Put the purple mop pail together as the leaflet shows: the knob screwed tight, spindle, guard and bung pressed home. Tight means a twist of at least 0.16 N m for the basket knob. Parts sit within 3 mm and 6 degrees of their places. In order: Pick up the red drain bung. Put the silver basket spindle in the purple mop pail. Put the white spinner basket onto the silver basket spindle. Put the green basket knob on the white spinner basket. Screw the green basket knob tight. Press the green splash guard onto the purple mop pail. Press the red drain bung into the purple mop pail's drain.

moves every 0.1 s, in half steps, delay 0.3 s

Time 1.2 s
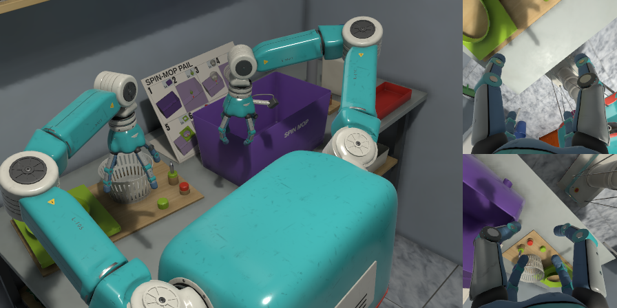C534 R496683540489599501425493434067t500455623i536500623m500536623r464500623e575618539 L438670486500600500566500575126t500573623i573500623m500427623r427500623e413626419

R452538517500508507500t500513496i476500492m500476492r524500492
R452538517500508507500t500504500i494500499m500494499r506500499
R450538516502508508500t500514496i487500495m500487495r513500495
R450538516502508508500t500496502i513500504m500513504r487500504
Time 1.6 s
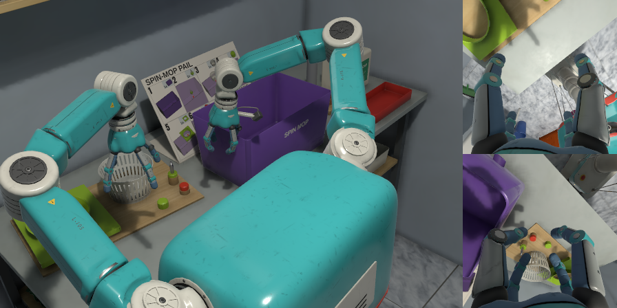C534 R485692544485599503422490438050t500466623i529500622m500529622r471500622e565619542 L438670486500600500566500575126t500573623i573500623m500427623r427500623e413626419

R450536516500508507500t500495502
R452536517500508507500
R451536519503508507500
R451536519503508507500
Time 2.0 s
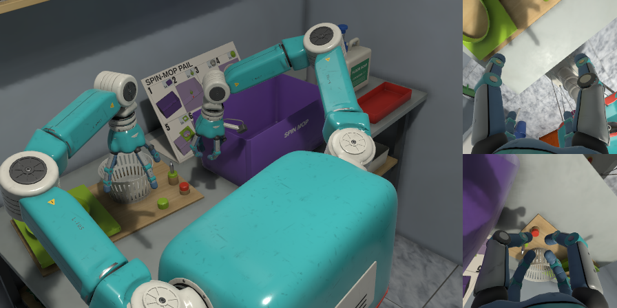C534 R474701547480598504419486443036t500473622i523500621m500523621r477500621e555623544 L438670486500600500566500575126t500573623i573500623m500427623r427500623e413626419

R449534518500506507500
R449534518500506507500
R456532518
R463528515
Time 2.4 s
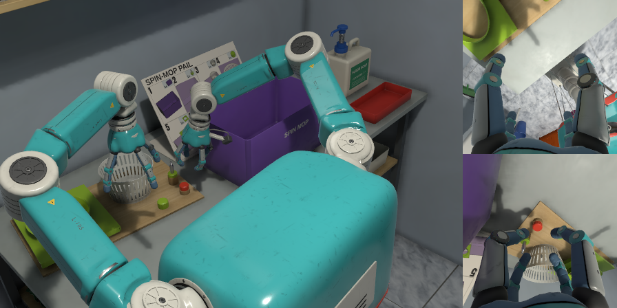C534 R463710551476597506417482448050t500469623i531500623m500531623r468500623e544628545 L438670486500600500566500575126t500573623i573500623m500427623r427500623e413626419

R476516509
R491504504
hold
hold
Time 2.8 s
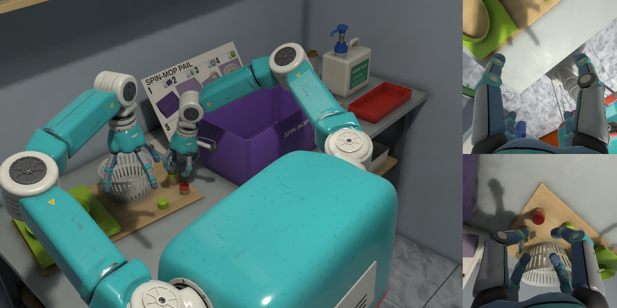C534 R453717555474596507416481450050t500469623i532500623m500532623r468500623e534635544 L438670486500600500566500575126t500573623i573500623m500427623r427500623e413626419

hold
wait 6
R504494498
hold
hold
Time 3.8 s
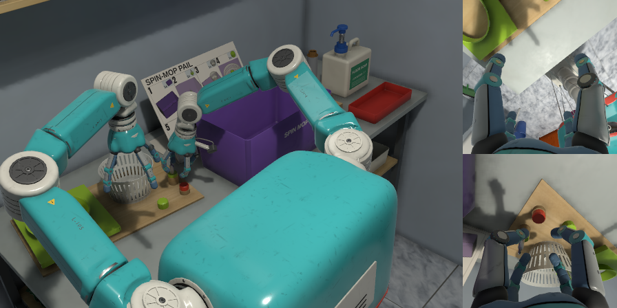C534 R453717555474596507416481449050t500469623i532500623m500532623r468500623e533636544 L438670486500600500566500575126t500573623i573500623m500427623r427500623e413626419

hold
R504512498e498500499
R508530498
R513542498
R514548500502502501500
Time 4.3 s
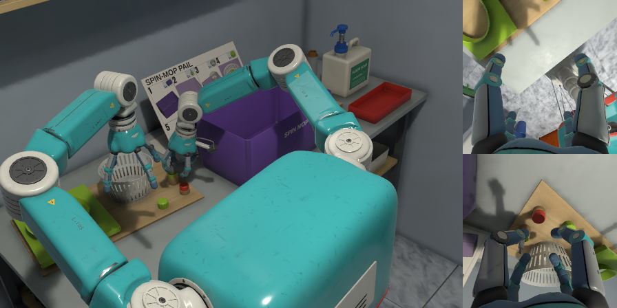C534 R453717555474596507416481449050t500469623i532500623m500532623r468500623e534635544 L438670486500600500566500575126t500573623i573500623m500427623r427500623e413626419

R510544499
R506536499t500504500i495500500m500495500r505500500
R503530499t500505500
R502526501t500505500i495500500m500495500r505500500
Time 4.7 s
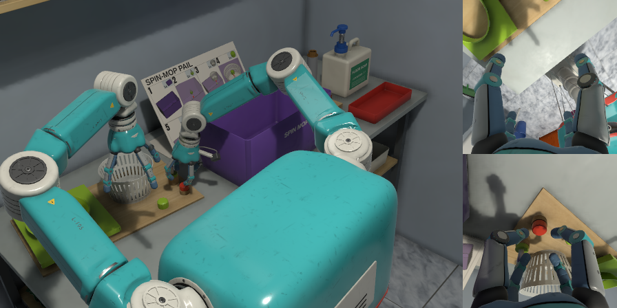C534 R455726555473596507416480450050t500469623i532500623m500532623r468500623e533638545 L438670486500600500566500575126t500573623i573500623m500427623r427500623e413626419

R500512500t500505500i495500500m500495500r505500500
Rt500505500i495500500m500495500r505500500
Rt500505500i495500500m500495500r505500500
Rt500505500i494500500m500494500r506500500
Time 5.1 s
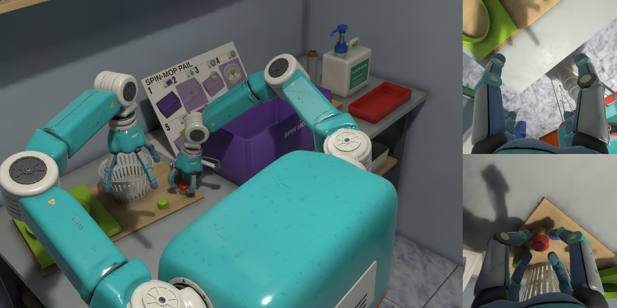C534 R456733555473596508416480450041t500473623i527500623m500527623r473500623e531642545 L438670486500600500566500575126t500573623i573500623m500427623r427500623e413626419

R501498498t500505500i494500500m500494500r506500500
Rt500505500i494500500m500494500r506500500
Rt500500499i500500499m500499500r506500500
Rt500507497i490500496m500490496r509500496
